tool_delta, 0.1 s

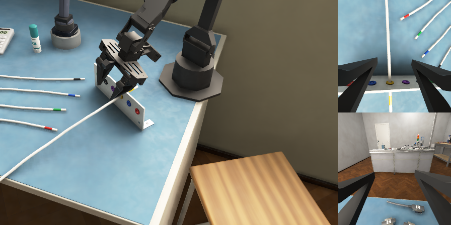R -838 391 808, -18 8 -98, -98 -3 18, 66. L -102 560 670, -39 91 -10, -65 -19 74, 56. Camera 1407, 7 68 73, 99 -10 0

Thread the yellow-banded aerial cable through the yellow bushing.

R500500500500500500500 L511506472500504501509
